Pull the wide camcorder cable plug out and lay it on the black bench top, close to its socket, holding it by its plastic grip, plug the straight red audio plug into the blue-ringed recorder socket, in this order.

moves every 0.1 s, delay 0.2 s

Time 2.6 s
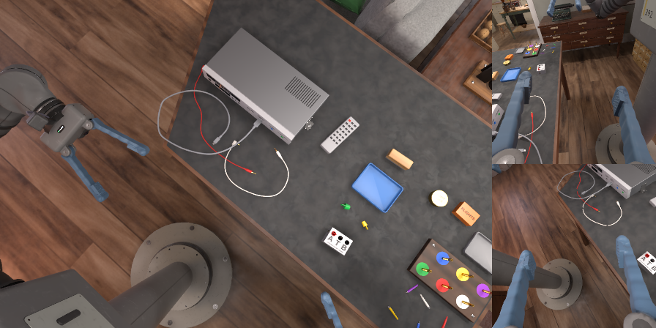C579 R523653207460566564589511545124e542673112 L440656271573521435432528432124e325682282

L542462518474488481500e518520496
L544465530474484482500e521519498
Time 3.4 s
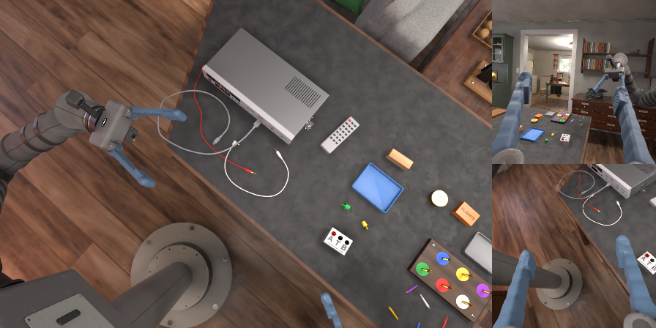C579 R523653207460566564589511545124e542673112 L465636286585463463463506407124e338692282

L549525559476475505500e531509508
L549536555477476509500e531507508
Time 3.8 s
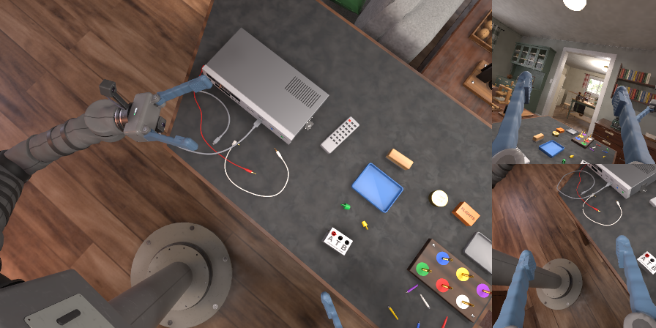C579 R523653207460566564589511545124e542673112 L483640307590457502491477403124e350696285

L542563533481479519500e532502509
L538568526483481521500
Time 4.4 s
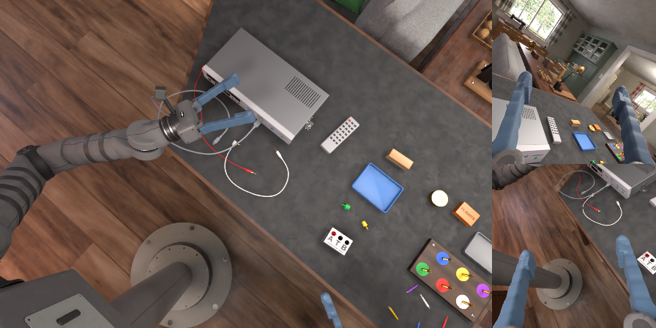C579 R523653207460566564589511545124e542673112 L503668323590490541532452418124e365698289

L510565496494489527500e527493511
L505561494496491527500e526493509
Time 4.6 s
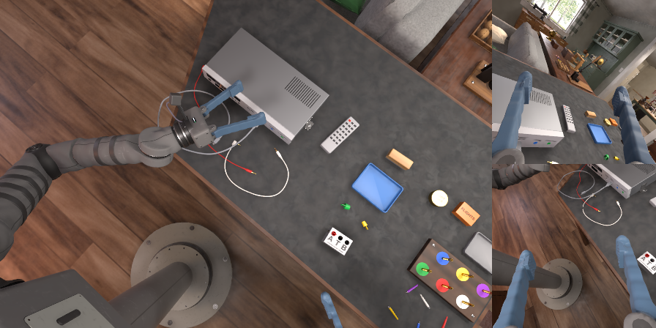C579 R523653207460566564589511545124e542673112 L507680324587505548545454424124e370697290

L501555493498492527500e525493508
L497549492500493526500e524494507
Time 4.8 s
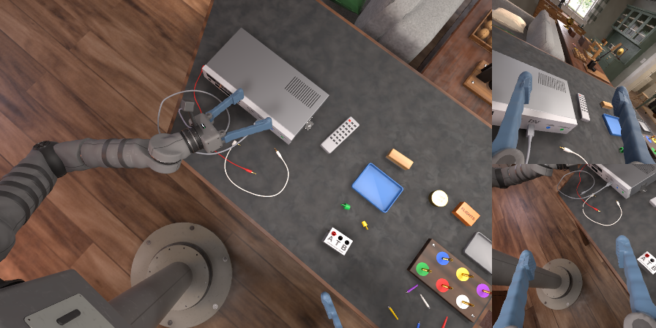C579 R523653207460566564589511545124e542673112 L508690323583519553556458428124e374696291

L495543492501494524500e522494506
L493537492502495522500e520494505
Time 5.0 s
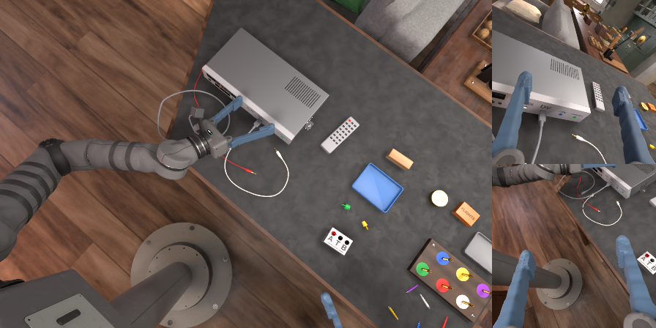C579 R523653207460566564589511545124e542673112 L509699322577531556564467431124e378695292

L492531493502496520500e518495504
L491525494502497518500e515495504
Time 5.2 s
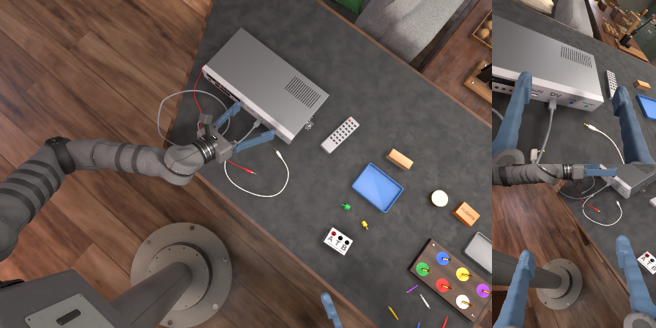C579 R523653207460566564589511545124e542673112 L508706321570540559570476433124e381694293

L491521495502498515500e513496503
L493516496503498513500e511496503
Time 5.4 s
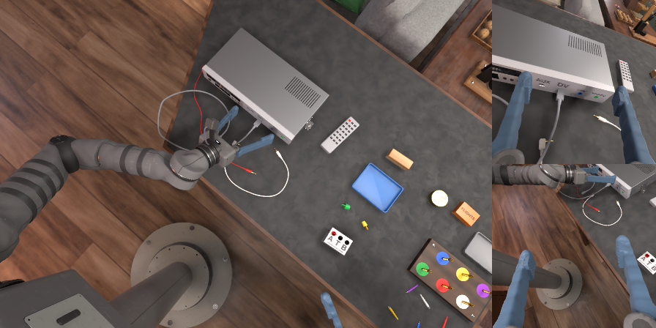C579 R523653207460566564589511545124e542673112 L507710320566545561573483434124e383694294

L494512497502499510500
L496508498502499508500
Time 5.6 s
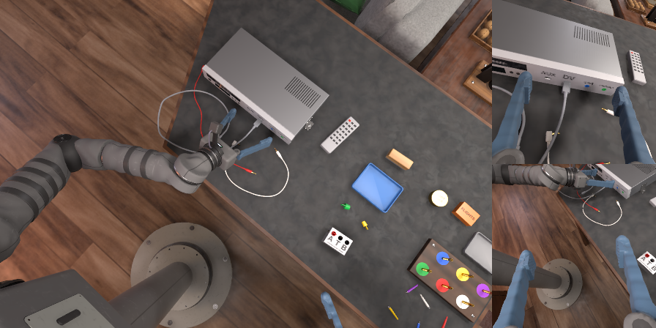C579 R523653207460566564589511545124e542673112 L505714319559551562575492435124e385693294

L497505499
hold
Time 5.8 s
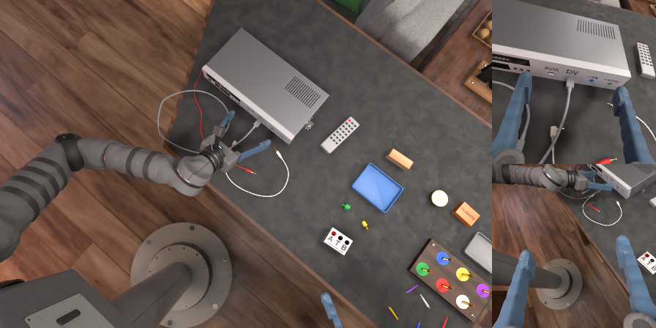C579 R523653207460566564589511545124e542673112 L504716318556553563576497435124e387692294

L499501500
hold
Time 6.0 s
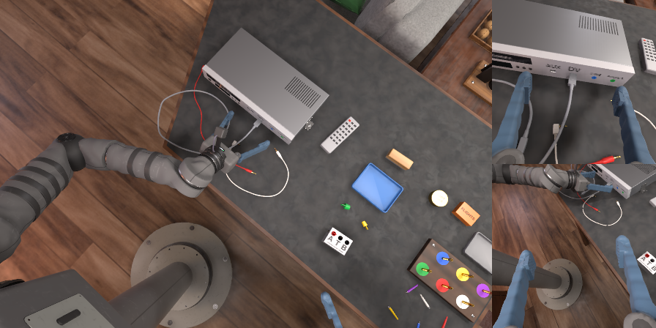C579 R523653207460566564589511545124e542673112 L504717318554554564576500435124e387693294

hold
L506505508500500500460
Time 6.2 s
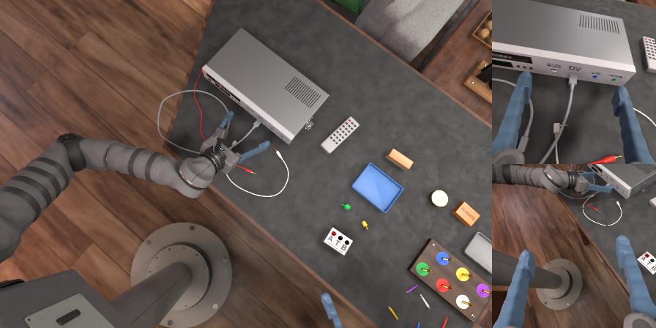C579 R523653207460566564589511545124e542673112 L503717318554554564576500435124e387693294

L513511515500500500460
L517514520500500500460
L517515519
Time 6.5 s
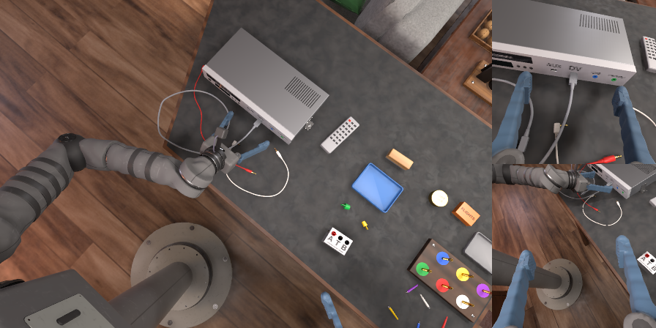C579 R523653207460566564589511545124e542673112 L504718319554554564576500436124e388692295

L513513516500501500460
L509514512500501500460
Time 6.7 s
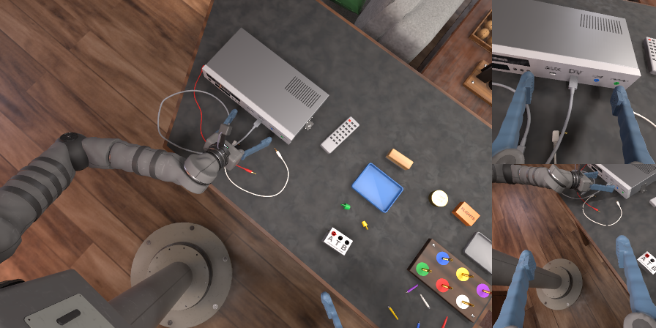C579 R523653207460566564589511545124e542673112 L507720323554555564577500436095e390691295

L506513508500501500463
L504511504
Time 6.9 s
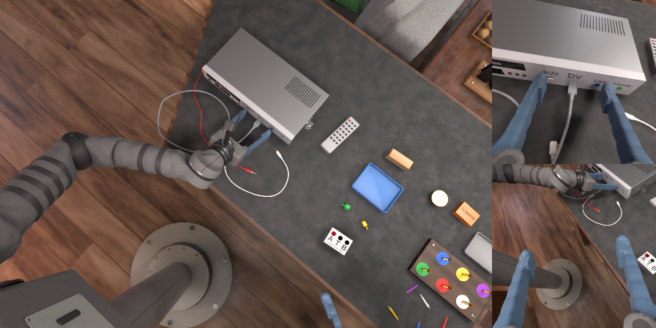C579 R523653207460566564589511545124e542673112 L509723325554555564576500435063e392691295

L502507502
hold
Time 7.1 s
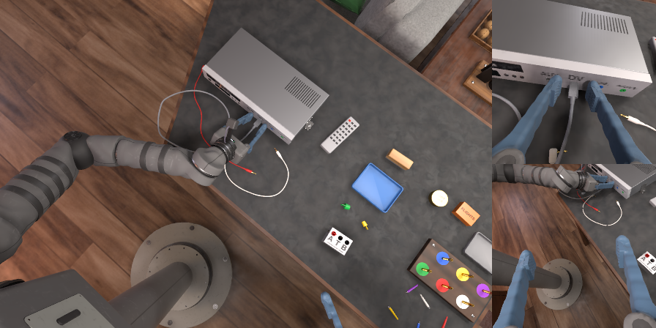C579 R523653207460566564589511545124e542673112 L510725327554555564576500435038e392691295

hold
hold
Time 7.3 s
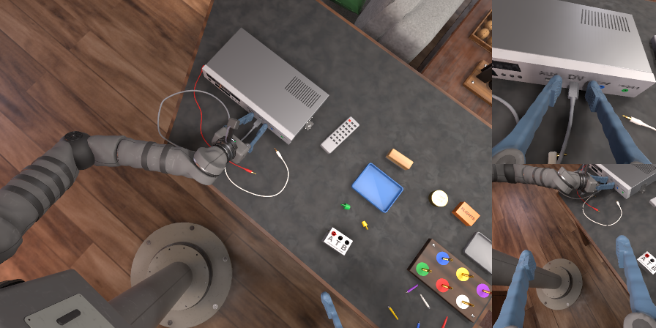C579 R523653207460566564589511545124e542673112 L511726327554554564576500435038e392691295

L500500501500500500462
hold
hold
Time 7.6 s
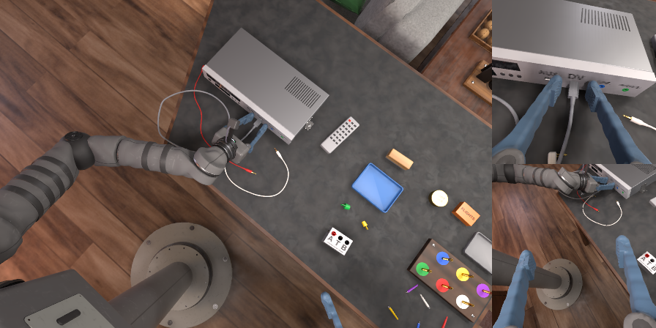C579 R523653207460566564589511545124e542673112 L511726327555554564576500435038e392691295

hold
hold
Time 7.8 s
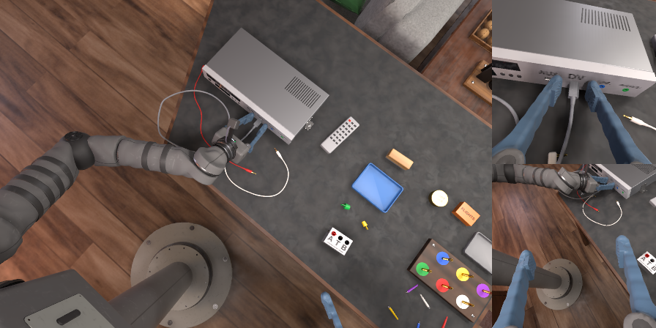C579 R523653207460566564589511545124e542673112 L511726327555554564576500435019e392691295

hold
L499500500
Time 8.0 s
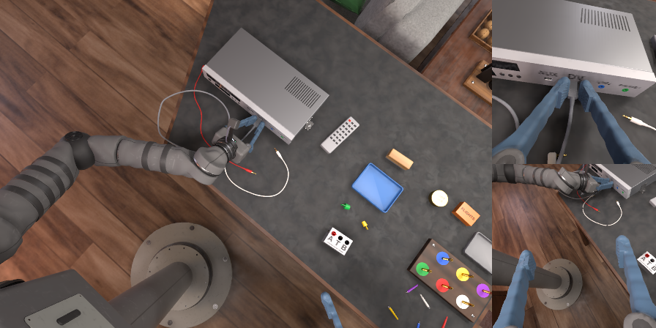C579 R523653207460566564589511545124e542673112 L511726327555555563576500435014e392691295

L498500498
L496500496
L493500492
L489500489
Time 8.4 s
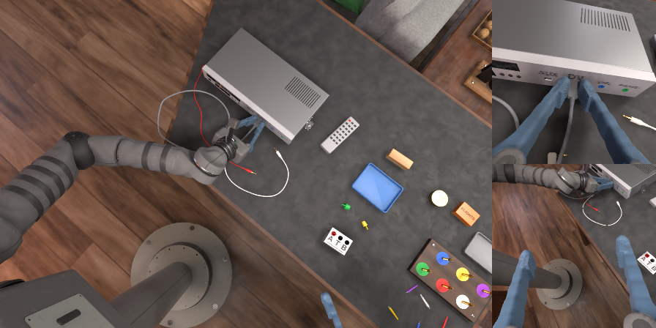C579 R523653207460566564589511545124e542673112 L511726327555554564576500435014e392691295

L482500489
L477500492
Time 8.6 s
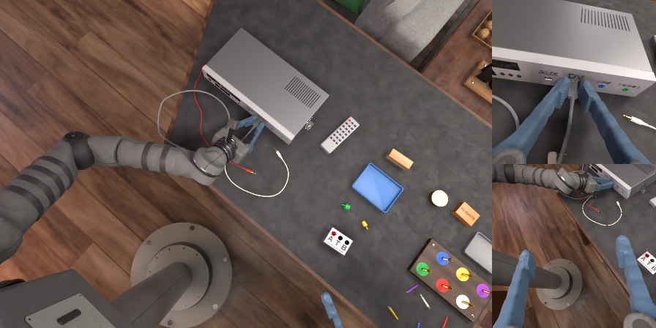C579 R523653207460566564589511545124e542673112 L510726326555554564576500435014e391691295

L476503498
L478507501
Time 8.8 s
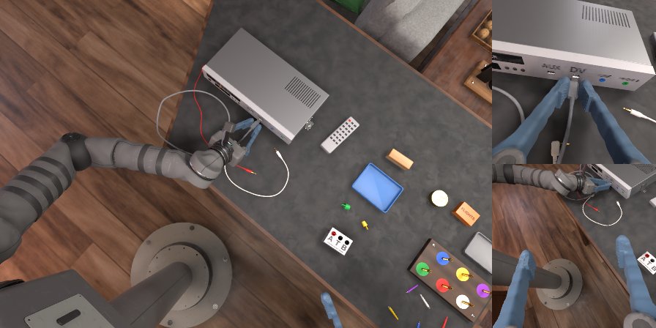C579 R523653207460566564589511545124e542673112 L506726324555554564576500435014e388692295

L483511501
L490513501
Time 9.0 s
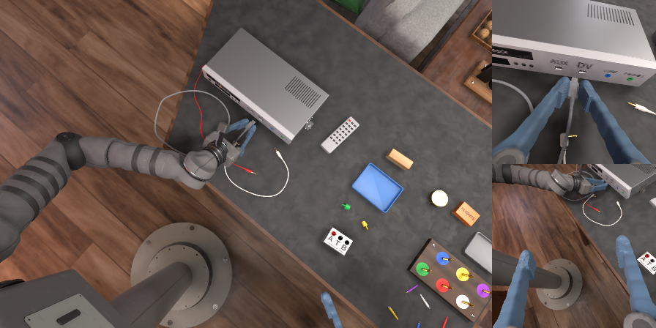C579 R523653207460566564589511545124e542673112 L502727324555554564576500435014e384692295

L496513500
L499512500
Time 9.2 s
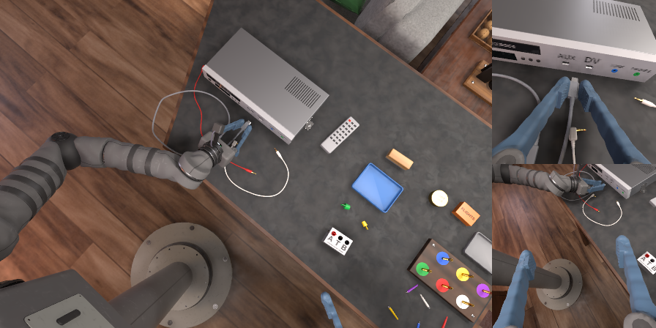C579 R523653207460566564589511545124e542673112 L500729324555554564576500435014e382692295

hold
L500504500
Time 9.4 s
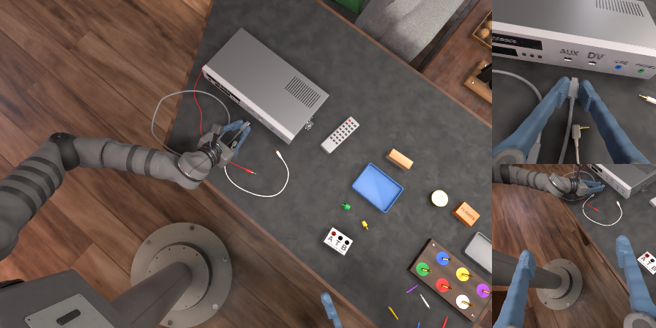C579 R523653207460566564589511545124e542673112 L500731324555554564576500435014e382693295

hold
hold
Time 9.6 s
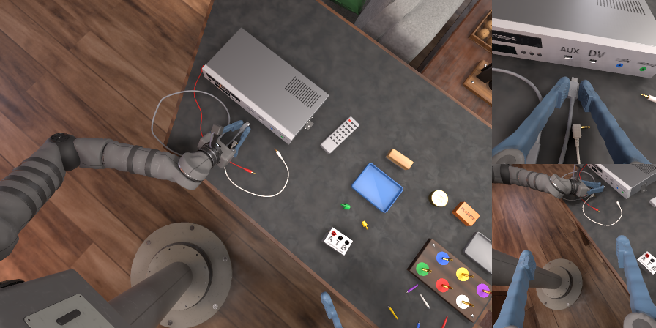C579 R523653207460566564589511545124e542673112 L500731324555554564576500435014e382693294

L500503500500500500516
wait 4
L502504498499500500500
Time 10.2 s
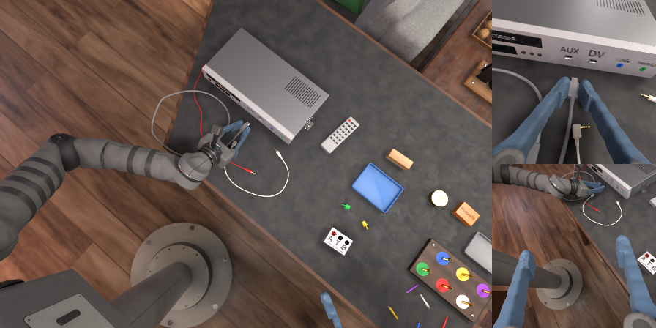C579 R523653207460566564589511545124e542673112 L500731324555554564576500435016e381693294

hold
hold
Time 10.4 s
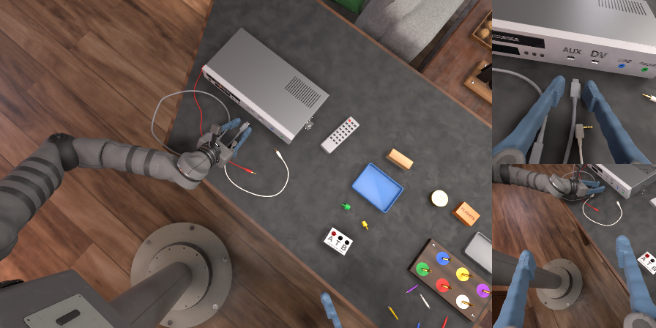C579 R522653207460566564589510545124e542673112 L499731325555554564576500435029e381693295

L502499497
L501489496
L500479492499503500500
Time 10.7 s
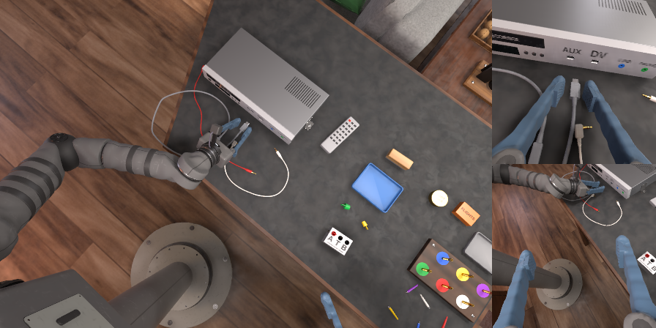C579 R522653207460566564589510545124e542673112 L499731325554554564576500435029e381693294

L498470489500508500500
L499473485500514500500
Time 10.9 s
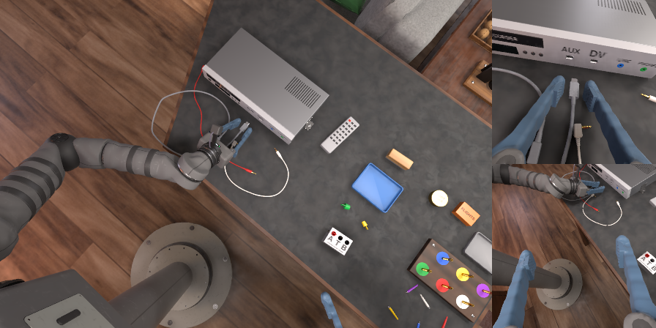C579 R523653207460566564589511545124e542673112 L500730324555554564576500435030e381693295

L500481481500519500500
L502489479500522500500
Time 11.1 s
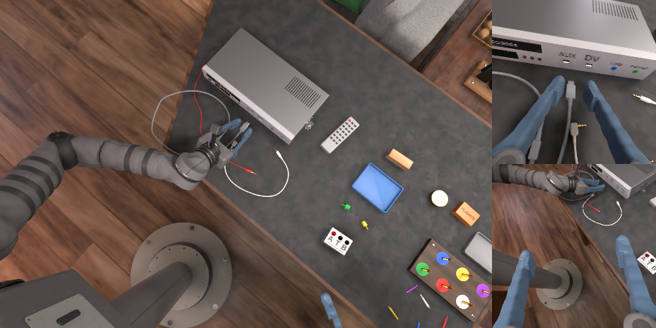C579 R523653207460566564589511545124e542673112 L499725322557554561573500432030e379690297

L502495479500523500500
L503499479500524500500
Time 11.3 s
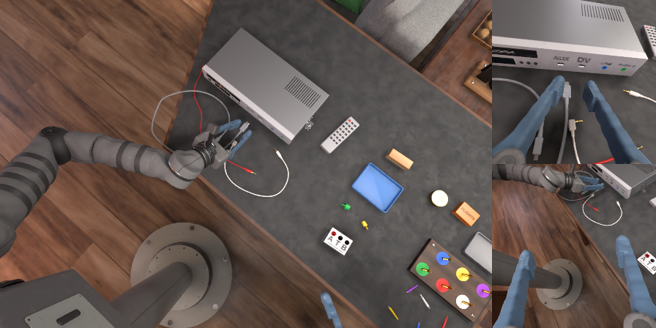C579 R523653207460566564589511545124e542673112 L499722319563554555566500424030e375687300

L503500478500524500500
L503501478499524500500
